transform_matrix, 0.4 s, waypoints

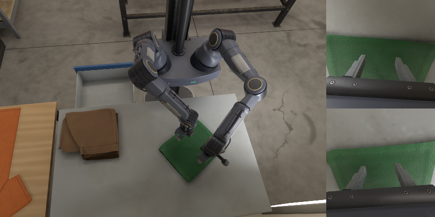R 471 -34 865, 0 0 -100, -58 82 0, 64. L 604 61 856, 0 0 -100, 57 -82 0, 65. Base. Camera 856 -237 1998, -44 9 -89, 11 99 4
right matrix: -0.816 -0.577 -0.004 0.471 -0.577 0.817 -0.003 -0.034 0.005 0.000 -1.000 0.865; gripper: 0.064
left matrix: 0.823 0.568 -0.003 0.604 0.568 -0.823 -0.001 0.061 -0.003 0.000 -1.000 0.856; gripper: 0.065
base: 0.000 0.000 0.000

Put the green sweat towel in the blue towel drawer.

right matrix: -0.816 -0.578 -0.001 0.473 -0.578 0.816 -0.002 -0.032 0.002 -0.001 -1.000 0.820
left matrix: 0.823 0.568 -0.002 0.604 0.568 -0.823 -0.003 0.060 -0.003 0.001 -1.000 0.819
